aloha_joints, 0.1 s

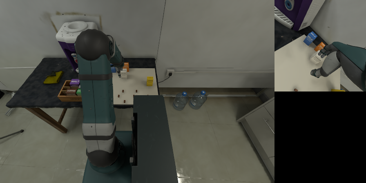R joints 90 30 108 5 0, 73 -581 902, 0 0 -100, 0 -100 0, 59, tips 15 9 125, 23 84 126, 7 84 125. Torso joints 588. Base. Head -90 52. Camera -61 98 1533, 0 -61 -79, -100 0 0
[1.573, 0.520, 1.882, 0.092, -0.008, 0.62, 0.015, 0.009, 0.125, 0.023, 0.084, 0.126, 0.007, 0.084, 0.125, 0.588, 0.000, 0.000, 0.000, -1.570, 0.909]

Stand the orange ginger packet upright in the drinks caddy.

[1.570, 0.520, 1.882, 0.092, -0.007, 0.62, 0.015, 0.009, 0.124, 0.023, 0.085, 0.126, 0.006, 0.084, 0.125, 0.588, -0.018, 0.000, 0.000, -1.567, 0.909]
